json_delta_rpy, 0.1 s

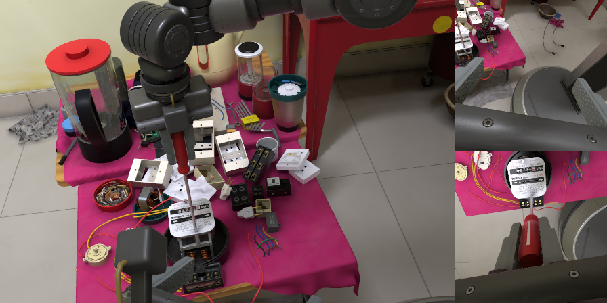R 439 -312 283, 0 0 -100, -98 -20 0, 20. L 369 46 428, -45 -74 -49, -87 50 5, 110. Camera 371 296 808, -1 -75 -66, -99 8 -9

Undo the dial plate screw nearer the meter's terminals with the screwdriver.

{"right": {"position": {"x": 1.9, "y": 1.0, "z": 0.0}, "rotation": {"roll": -0.1, "pitch": -0.1, "yaw": 12.2}, "grip": 0.00}}
